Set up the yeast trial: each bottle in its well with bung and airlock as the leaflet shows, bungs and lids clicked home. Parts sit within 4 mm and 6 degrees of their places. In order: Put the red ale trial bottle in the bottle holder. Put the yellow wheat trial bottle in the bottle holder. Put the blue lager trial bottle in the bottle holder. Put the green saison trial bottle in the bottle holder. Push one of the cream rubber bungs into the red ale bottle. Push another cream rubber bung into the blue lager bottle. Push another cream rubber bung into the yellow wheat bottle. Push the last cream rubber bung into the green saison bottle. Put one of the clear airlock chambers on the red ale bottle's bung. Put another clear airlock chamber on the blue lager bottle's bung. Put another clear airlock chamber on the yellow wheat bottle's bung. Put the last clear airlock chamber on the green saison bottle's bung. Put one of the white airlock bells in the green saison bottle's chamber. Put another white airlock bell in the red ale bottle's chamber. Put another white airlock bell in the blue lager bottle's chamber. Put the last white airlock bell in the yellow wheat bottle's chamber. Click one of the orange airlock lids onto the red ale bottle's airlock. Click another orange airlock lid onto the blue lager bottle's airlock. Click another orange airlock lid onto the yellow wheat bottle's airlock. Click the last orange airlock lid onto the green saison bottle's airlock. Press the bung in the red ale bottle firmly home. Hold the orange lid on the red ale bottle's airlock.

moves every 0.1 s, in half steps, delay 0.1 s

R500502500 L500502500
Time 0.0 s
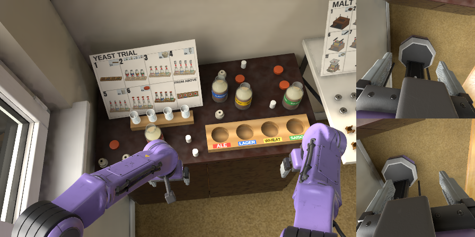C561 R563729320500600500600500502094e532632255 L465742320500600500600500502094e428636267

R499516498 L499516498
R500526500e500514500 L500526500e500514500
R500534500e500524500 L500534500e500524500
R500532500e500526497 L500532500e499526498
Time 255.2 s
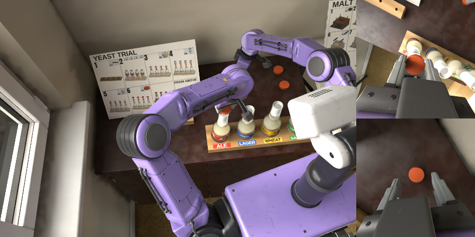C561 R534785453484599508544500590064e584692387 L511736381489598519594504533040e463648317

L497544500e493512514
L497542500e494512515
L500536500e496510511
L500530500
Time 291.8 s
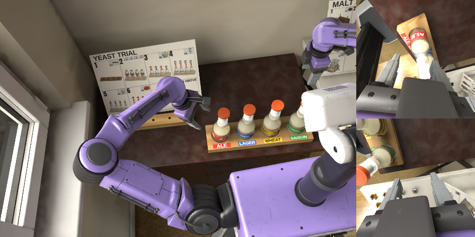C561 R589744415500600500493500600060e633651355 L493750378543590500540481589064e430671311

L519518497487440472500
L519518497487440472500
L519518497485440473500
L520518499485440473500
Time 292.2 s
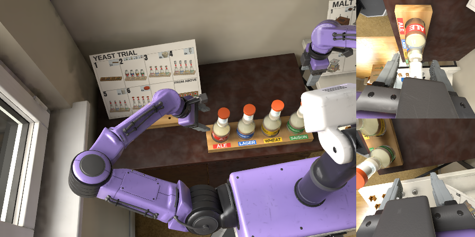C561 R589745415500600500492500600060e633651355 L496751378556582512499486599064e426675305

L519520497487444475500e491506474
L519520497489450478500e495504481
L520522493493468485500
L521524490498484494500
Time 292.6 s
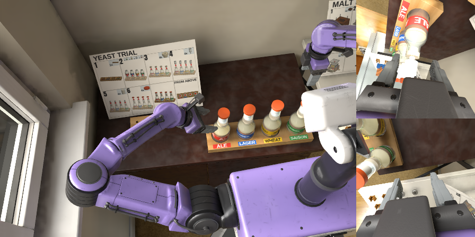C561 R589745415500600500493500600060e633651355 L500753378562573529459499591064e424676300

L515522493
hold
hold
hold
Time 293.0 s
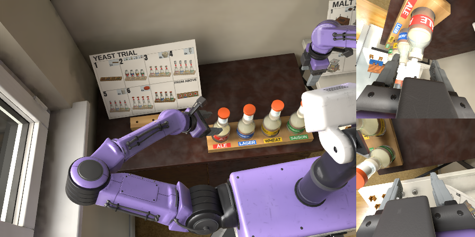C561 R589746415500600500493500600060e633651355 L503755377562572531456500590064e425674302

L504516502
L511526507
L522540513
L531550518500500497500
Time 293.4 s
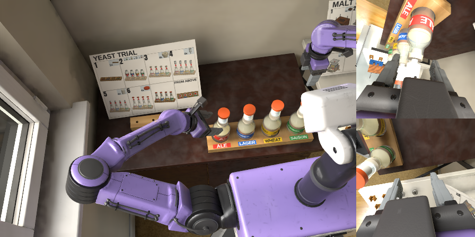C561 R589745414500600500493500600060e632651355 L504756377562572531456500590064e426674303

L534554519
L533552517
L526542512
L519532507
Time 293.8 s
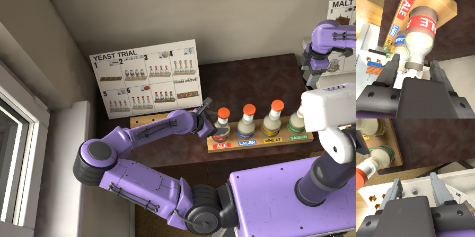C561 R589745415500600500493500600060e632651355 L510765381563572530456501590064e429676317

L511520504
hold
hold
L500510500
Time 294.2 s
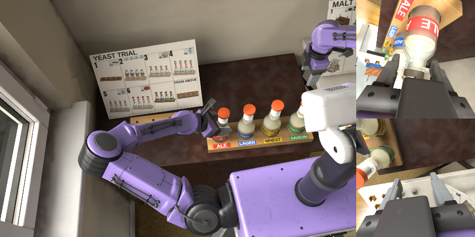C561 R589745415500600500492500600060e632651355 L512767381563572531456500590064e430676319

L500510500500500500460
L500510500500500500460
L500510500500500500460
L500510500500500500460
hold
